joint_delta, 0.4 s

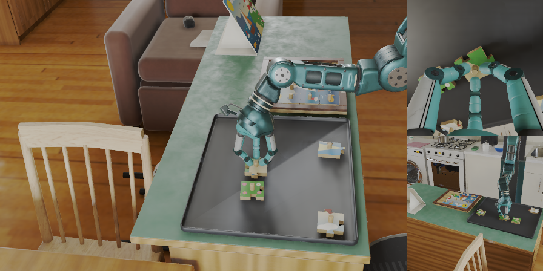R joints 3 18 80 19 -62 150, 549 10 39, 0 0 -100, -92 -40 0, 19, tips 0 -18 152, 15 9 152, -15 9 152. Torso joints 748. Base. Camera 618 1096 879, 5 -82 -57, -100 0 -7

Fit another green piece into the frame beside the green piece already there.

R500500487502513495489t500506500i495497500m505497500 B500500500
